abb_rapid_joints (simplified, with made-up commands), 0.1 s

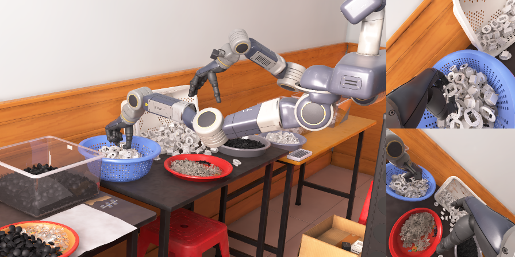R joints 4 89 -62 74 46 -99 57, 578 24 279, 0 0 -100, 100 0 0, 96, tips 15 -12 123, 21 106 124, 4 106 125, -13 107 122, -28 104 102. L joints 17 74 -48 26 52 -56 -10, 758 248 90, -1 0 -100, -98 18 0, 5, tips 18 -32 107, 18 -58 108, 7 -45 63, -10 -43 56, -22 -42 51. Torso joints 425. Camera -501 1616 717, 55 -79 -28, -81 -59 7
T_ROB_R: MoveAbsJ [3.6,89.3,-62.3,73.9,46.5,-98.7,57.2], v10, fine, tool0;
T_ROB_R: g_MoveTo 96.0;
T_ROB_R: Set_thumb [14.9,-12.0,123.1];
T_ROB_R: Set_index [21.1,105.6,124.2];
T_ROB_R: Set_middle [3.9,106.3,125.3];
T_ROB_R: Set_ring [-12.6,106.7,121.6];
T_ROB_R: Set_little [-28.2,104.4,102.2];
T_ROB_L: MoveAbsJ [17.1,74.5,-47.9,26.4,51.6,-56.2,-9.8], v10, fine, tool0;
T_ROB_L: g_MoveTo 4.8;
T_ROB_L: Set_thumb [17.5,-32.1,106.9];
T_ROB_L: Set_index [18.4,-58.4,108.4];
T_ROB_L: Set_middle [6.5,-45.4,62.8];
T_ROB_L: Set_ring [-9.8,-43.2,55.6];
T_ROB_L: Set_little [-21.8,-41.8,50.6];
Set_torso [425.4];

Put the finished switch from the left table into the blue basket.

T_ROB_L: MoveAbsJ [16.2,74.9,-47.6,24.3,51.9,-55.2,-10.7], v100, fine, tool0;
T_ROB_L: g_MoveTo 0.0;
T_ROB_L: Set_thumb [17.2,-34.2,105.3];
T_ROB_L: Set_index [19.5,-52.5,105.2];
T_ROB_L: Set_middle [6.6,-44.6,63.5];
T_ROB_L: Set_ring [-10.0,-42.6,55.8];
T_ROB_L: Set_little [-21.4,-41.8,50.6];
